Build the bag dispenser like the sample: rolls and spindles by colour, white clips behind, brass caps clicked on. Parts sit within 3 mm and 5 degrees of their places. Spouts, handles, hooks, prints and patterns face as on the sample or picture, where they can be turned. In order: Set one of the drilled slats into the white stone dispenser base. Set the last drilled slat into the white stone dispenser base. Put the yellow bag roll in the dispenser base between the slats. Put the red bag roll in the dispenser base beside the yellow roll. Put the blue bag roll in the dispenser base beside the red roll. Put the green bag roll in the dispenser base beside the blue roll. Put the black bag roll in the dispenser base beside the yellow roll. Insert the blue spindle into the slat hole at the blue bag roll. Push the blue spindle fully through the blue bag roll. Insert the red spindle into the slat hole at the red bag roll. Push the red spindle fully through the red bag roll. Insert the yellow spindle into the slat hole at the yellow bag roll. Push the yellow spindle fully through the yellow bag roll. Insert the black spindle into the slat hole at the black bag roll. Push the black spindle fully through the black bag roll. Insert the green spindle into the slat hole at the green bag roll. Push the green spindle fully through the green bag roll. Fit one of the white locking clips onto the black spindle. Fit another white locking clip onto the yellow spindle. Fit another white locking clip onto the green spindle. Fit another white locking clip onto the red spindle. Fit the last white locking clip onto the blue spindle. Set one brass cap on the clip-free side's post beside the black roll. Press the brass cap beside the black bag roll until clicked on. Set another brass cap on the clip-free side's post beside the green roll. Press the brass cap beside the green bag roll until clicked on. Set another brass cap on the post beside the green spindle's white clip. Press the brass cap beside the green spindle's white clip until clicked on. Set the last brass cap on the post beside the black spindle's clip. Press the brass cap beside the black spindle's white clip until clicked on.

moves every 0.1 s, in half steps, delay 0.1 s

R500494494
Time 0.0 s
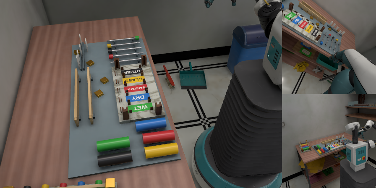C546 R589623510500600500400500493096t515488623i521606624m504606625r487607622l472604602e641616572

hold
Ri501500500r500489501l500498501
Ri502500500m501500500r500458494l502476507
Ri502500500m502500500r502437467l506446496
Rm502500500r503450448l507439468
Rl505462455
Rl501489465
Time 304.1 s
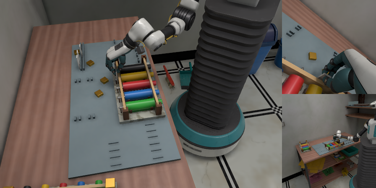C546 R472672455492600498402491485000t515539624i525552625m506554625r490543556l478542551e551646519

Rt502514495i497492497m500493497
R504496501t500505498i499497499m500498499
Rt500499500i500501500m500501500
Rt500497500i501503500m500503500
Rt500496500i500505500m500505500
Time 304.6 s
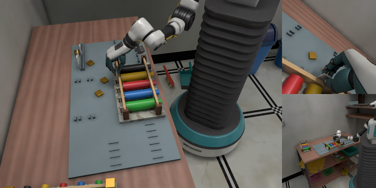C546 R472672455492600498401492485003t515537624i524554625m506555626r490543556l478542551e551646519

Ri500504500
Rt500499500i500505500m500503500r500499502l500499501
Rt500499500i500503500m500502500r500496504l501498505
Rr500499505l500499503
Ri499501500r500499503l501498505
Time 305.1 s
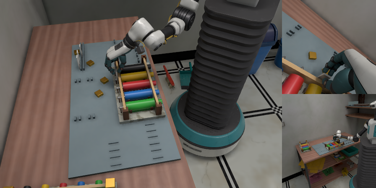C546 R472672455492600499401492485012t515534624i525560625m506560625r490541560l478540554e551646519

Rr500501504l501499504
hold
Rr500500503
Rr500500502l500500502
R499486504t500499501i500501500m500501500
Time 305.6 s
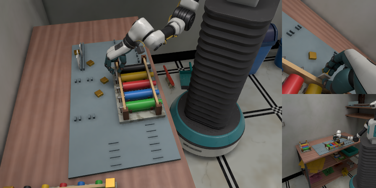C546 R472672455492600499402492485013t515533624i524561625m506560625r490541564l479539559e551646519

R494466510r500499501
R477454527t500499500r500499501
R454460550500498497500
R433476572
R424490582501498496500
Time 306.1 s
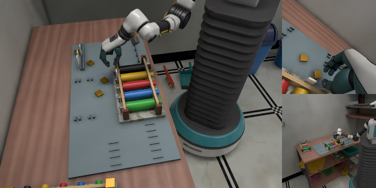C546 R461665466493600498402493484015t515532624i524562625m506561626r490540566l479539560e543644525

R421500585
R421502585500500497500
R423504584500500497500
R421504585501500496500
R421504585
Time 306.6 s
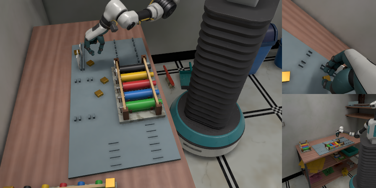C546 R441667488497600499401497483015t515532624i524562625m506561626r490540566l479539560e527638543

R421504585500500497500
R424504582500498497500
R429502576501498496500
R441502563
R457500547
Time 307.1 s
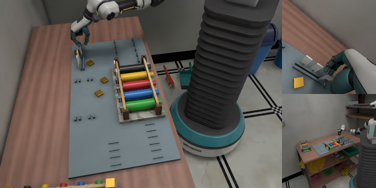C546 R424669505500600499402500482015t515532624i524562625m506561626r490540566l479539560e517629552

R475498529
R491496513
hold
hold
R507504498502498501500
R510516495
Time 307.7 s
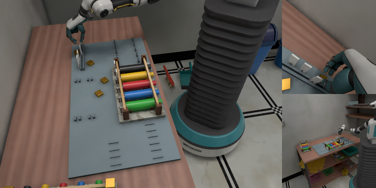C546 R420669509500600500402500482015t515532624i524562625m506561626r490540566l479539560e516627552

R511528494500498500500
R508530494
R504522498
R503512500t500505500i500495500m500495500
R504504501
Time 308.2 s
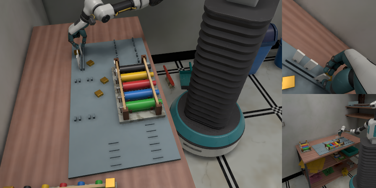C546 R421676508500600500402500481015t515532624i524561625m506561626r490540566l479539560e517629551

R504502501i500495500m500494500
Rt500504500i500495500m500494500
Rt500504500i500495500m500494500
Rt500499500m500499499
Rt501507497i499497498m500497497l500500499
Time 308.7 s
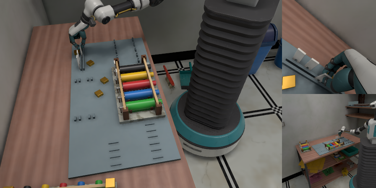C546 R421677508500600500402500481003t515536625i524554626m506553626r490540566l479539560e517629550

Rt502515494i498495497m500494496r500500497l501500497
Rt502520492i498494497m499492496
Rt502518493i498493497r500500497l501500497
R506482500t502516494i499492497r500500497l501500497
R508460497
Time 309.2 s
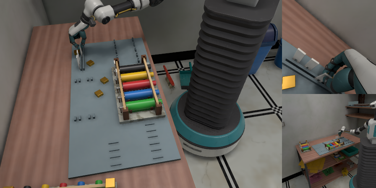C546 R421676508500600500402500481000t515539624i523554625m505553625r490540562l479539556e517629551

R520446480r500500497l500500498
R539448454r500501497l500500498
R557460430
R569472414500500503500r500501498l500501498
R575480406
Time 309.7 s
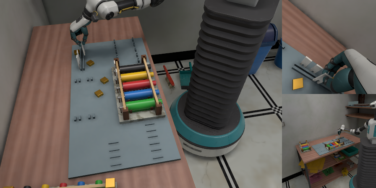C546 R429667498500600500402499481000t515539624i524554625m505553625r490541558l479539553e520632547

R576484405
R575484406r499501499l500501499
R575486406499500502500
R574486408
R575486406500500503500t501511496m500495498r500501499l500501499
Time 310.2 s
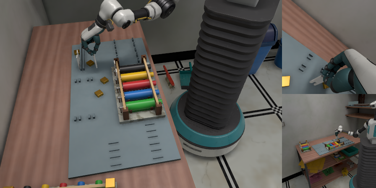C546 R449663471498600499402497481000t516544622i524551624m505550623r490542557l478541551e532638529

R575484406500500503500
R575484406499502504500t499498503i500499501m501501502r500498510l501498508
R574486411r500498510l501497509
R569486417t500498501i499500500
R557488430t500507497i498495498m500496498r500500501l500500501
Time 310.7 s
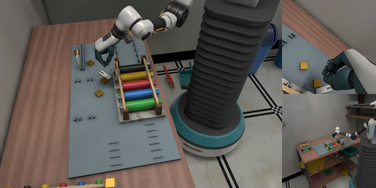C546 R467660448495600499402495482000t515542625i524552626m506551626r490540566l479539559e545637510

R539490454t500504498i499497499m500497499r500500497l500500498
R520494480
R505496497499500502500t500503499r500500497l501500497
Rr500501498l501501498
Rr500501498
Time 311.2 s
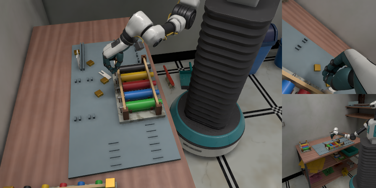C546 R471660442495600499402494482000t516542624i524552625m506550625r490540562l479539556e549636505

Rl500501499
R498502509500494500500
R490512523500482500500
R478528544501468498500
R469540560503458497500
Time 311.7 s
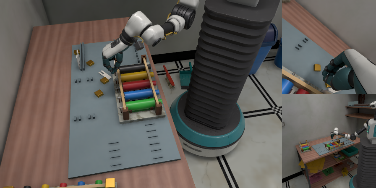C546 R470662444495600498403495475000t516542624i524551625m506550625r490541561l479540555e547639511

R463548571501450496500
R460548574500446497500
R460548574501444498500
R462550572503444497500
R467552564503450497500
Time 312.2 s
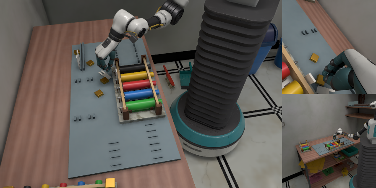C546 R459676464499600499427499431000t516542624i524551625m506550625r490541561l479540555e534642536

R473554553501458498500
R483550535501472498500
R493542518
R502526504
R504510498
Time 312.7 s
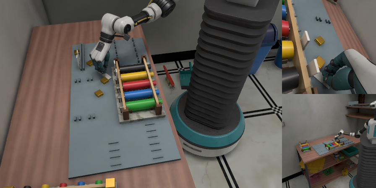C546 R455688472500600500443500418000t516542624i524551625m506550625r490541561l479540555e530640543

R503500500
hold
hold
R503502500
R503506500
R504508501
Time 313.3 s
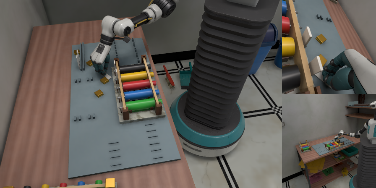C546 R455689472500600500443500418000t516542624i524551625m506550625r490541561l479540555e530641542

R503506503
R503506503500500500500t500506498i499496499m500497498
Rt501513495i498493497m499494496
Rt502518492i498491496m499492495r500501498l500500498
Rt502518493r500501497
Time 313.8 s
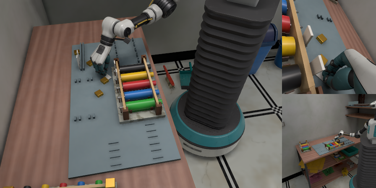C546 R455690472500600500443499418000t515543624i523550625m506549624r490541561l479540555e530641542

Rl500501498
R506504502r500501497l500501498
R506502502
R502500504t501516493
R495500509l500500499
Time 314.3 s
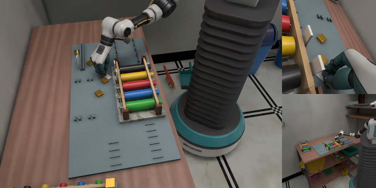C546 R454690472500600500443500418000t516544624i524550625m507549624r490543556l478541552e530641542

R485500514
R480500517
R477500520
R479500521
R479500521
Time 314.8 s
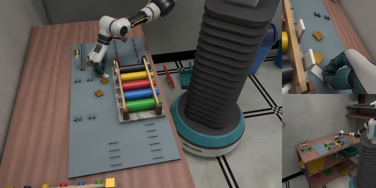C546 R449690475500600500443500418000t516544623i524550625m507549624r490543556l478541551e527638543

R477500520
R479500519
R483500517
R488500514
Rt501508497i498496499m499497499r500501498l500501499
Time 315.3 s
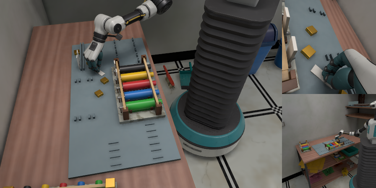C546 R445690479500600500443500418000t516544623i524550625m507549624r490543556l478541551e524635543

R502496504t500500499i499499500m499500500
R503488503i500499500m499500500r500500501l501500501
R502470501r500499503l501499503
R502446501r500499504l501498503
R504446501r500499503l501499503
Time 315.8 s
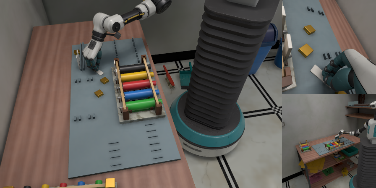C546 R444687479500600500443500418000t516542623i525551626m505549625r490542557l478541552e523635545

R504468501
Rr500499501
Rt500503499
Ri499498499
R504492501
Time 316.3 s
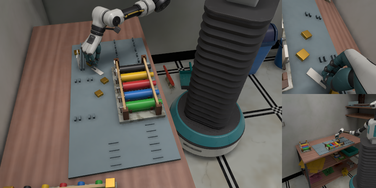C546 R444681479500600500443500418000t516542623i525551626m505549625r490541560l479541554e522634546

R504480501
R503464503
R502438501
R503422500t500504500m501499500
R503424500
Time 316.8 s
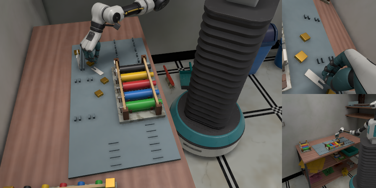C546 R444673480500600500443500418000t516542623i524551625m505549625r490541560l479541554e520632548

R504442501i499498499
R504466501
Rt500503499r499500501l500500501
Rt500502498m499499499
Rr500500501
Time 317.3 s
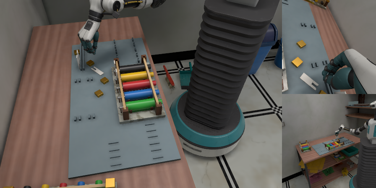C546 R444664480500600500443500418000t516543624i524551625m506550625r490541561l479541555e519630549

hold
Rt500501500i500501501m500498499
Rt500491502i502513503m499494493
Rt500475504i500531504m499488475r500500501l500499501
Rt498461502i494542500m500491459r500499503l500499502
Rt500458499i492538496m501500463r500498503l501499503
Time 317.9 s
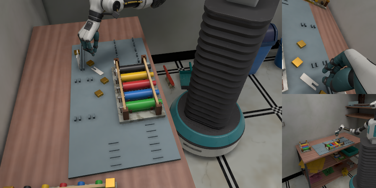C546 R444664480500600500443500418015t516527627i525573629m505539607r490541562l478540556e519630549

Rt500469496i493523495r500499503l501499503
Ri495512496m501503493r500500502l500500502
Rt500493498m500502497
Rt500497499m500502497
Rr500500501
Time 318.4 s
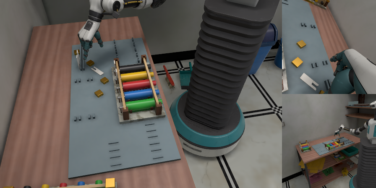C546 R444664480500600500443500418071t515488623i515605624m506543576r490540565l478539559e519630549

R503498500t500508501i500495501
R505512497502502504500t500516500i500488501
R511530494505506510500t500516498i500488501
R519556487507510516500t500513492i500492498
R521572481509512521500t501513484i500490489
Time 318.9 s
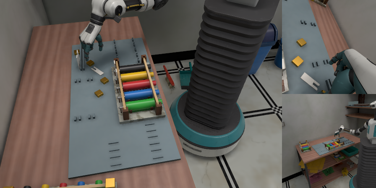C546 R445670478494600503440499420046t516506621i515591625m506544575r490540566l478539559e523635547

R523578480511512520500i500488483
R520572483511512520500t501511491i501490485
R516554487510508516500t499504496i501491492
R512538492506506511500t500504499i501497498
R507518495503504508500t500504499i501495499
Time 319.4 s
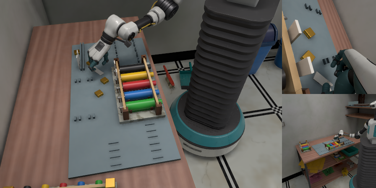C546 R449687475481597512434496425025t516519607i516574608m506544575r490540566l478539559e534643539

Rt500502499i500498499m500500499r500500499
Rt500501500i500497500r499500500
Rt500499500i500498500
R504496501t500504499i501494498m500500498r500501498l501500498
R503502500500502500500t500501500i500499500m500500501r500501500l501500500
R503512500500506500500i500501501m500500501
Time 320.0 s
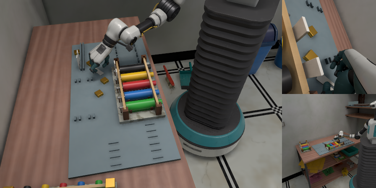C546 R449688474479597513433495426018t516523606i517568606m506544573r490540565l479539558e535644538

R501522498500508500500r500500501
R504528498
R503526500
R503520500
R503512500
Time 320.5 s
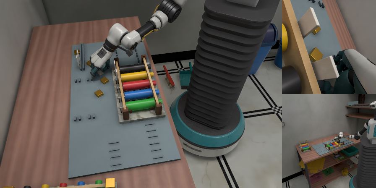C546 R449695474480597514430496428020t516523606i517570608m506544574r490540566l479539559e536644536

R503506500
R503504503
hold
Rt501500501
hold
Ri499501500
Rt501504501i500495500
hold
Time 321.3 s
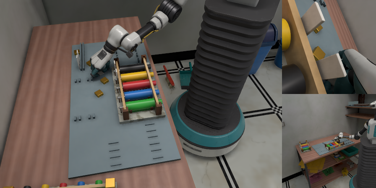C546 R449695474480597514430496428019t516523606i517571608m506544574r490540566l479539559e536644536

Rt501505500i501495500
Ri501495500
Ri501495500
Ri500495500
Rt501503500i500495500
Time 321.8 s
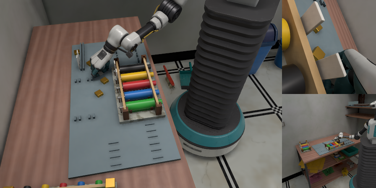C546 R449695474479597514430495428011t517527606i518562608m506544574r490540566l479539559e536644536

Rt501500500i500499500
Rt501502500i501498499m500500498r500500498l500500499
R504504501501500498500t501502499i501497498m500500497r500500497l500500497
Rt501503499i501495498m500500497
R504504501m500500497r500500497l501500497
Rm500500497r500500497
Rt500502499m500500497l500501498
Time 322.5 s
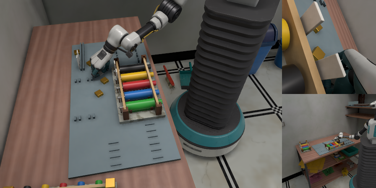C546 R449695474480597514430496428009t517529606i518563608m506544570r490540562l479539556e536644536

Rm500500497r500500497l500500498
hold
Rm500500497r500501498l500501498
hold
hold
Rm500501499r500501499
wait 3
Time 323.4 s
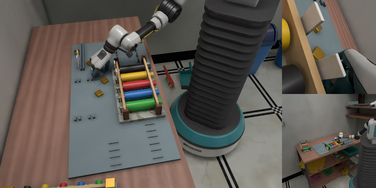C546 R449695474480597514430496428010t517529606i518563608m506545564r490542558l478541552e536644536

R504502501
hold
R504500501
R504496501
R504490501
R503484503i500495499
R502478501t500500499i500496499m500500502r500500501l500500501
R503482500
Rm500499503r500500502l500499502
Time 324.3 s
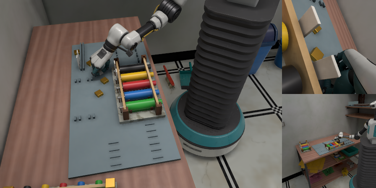C546 R449693474480597514430496428010t517528607i518562609m506545566r490542558l478541553e536644536

Rt499501499
hold
hold
R502480501
R502460501
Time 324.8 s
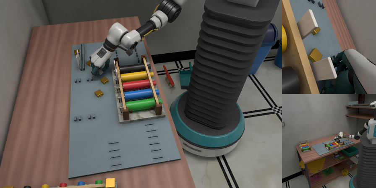C546 R449692474480597514430496428010t517528606i518562608m506544567r490542560l478540554e536644537

R502430501
R503410503
R502398501
R503402500
R503418500
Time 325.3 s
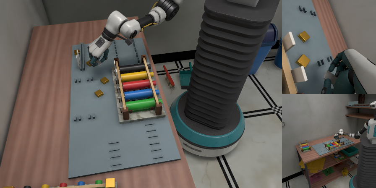C546 R449673474480597514430496428010t517528606i518562608m506544567r490542560l478540554e532641539

R504438501
R503464503
R502484501
hold
hold
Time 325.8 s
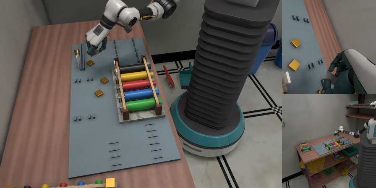C546 R449663474480597514430496428010t517528606i518562608m506544567r490542560l478540554e530640538

hold
hold
hold
B501504499
B504510498
B507518497
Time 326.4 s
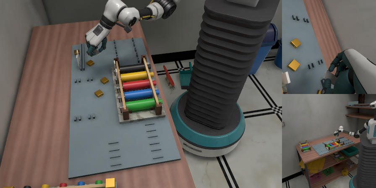C546 R449664474480597514430496428010t517528606i518562608m506544567r490542560l478540554e531640537

B510525496
R507496495 B512533494
B515539492
B517545491
B519550491
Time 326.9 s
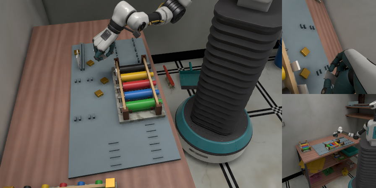C546 R463663461480597515428496430010t517528606i518562608m506544567r490542560l478540554e544640524

B520555490
B522560489
B524562489
B525565488
B526568487
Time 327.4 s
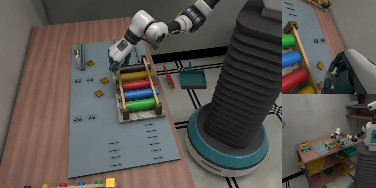C546 R482664440481597515425496433010t517528606i518562608m506544567r490542560l478540554e564640501

B526568487
B526568488
B526568488
B525567488
B524563488
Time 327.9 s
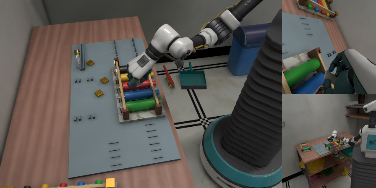C546 R500664419482597516423496437010t517528606i518562608m506544567r490542560l478540554e587640474

B523559489
B521556489
B519551490
B517546492
B515540493
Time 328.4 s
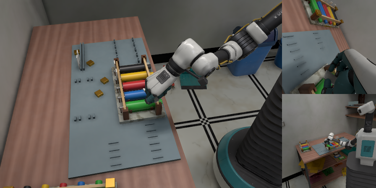C546 R515663400482597517420496440010t517528606i518562608m506544567r490542560l478540554e604640451

B513534494
B510527495
B507520496
B505512497
hold
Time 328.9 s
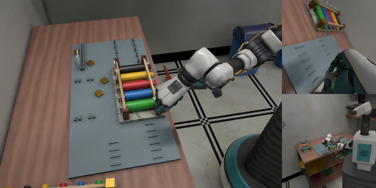C546 R522663390483597517419496441010t517528606i518562608m506544567r490542560l478540554e612640441

hold
hold
hold
hold
hold
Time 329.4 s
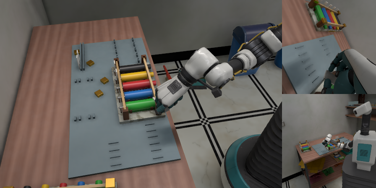C546 R521664391483597517419496441010t517528606i518562608m506544567r490542560l478540554e612640441

hold
hold
hold
R502480504
R501466511
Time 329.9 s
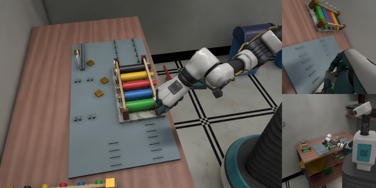C546 R521662391483597517419496441010t517528606i518562608m506544567r490542560l478540554e612639441

R498466536500498500500
R493480563500496500500
R489492580500494500500
R487494586
R488494587500496500500
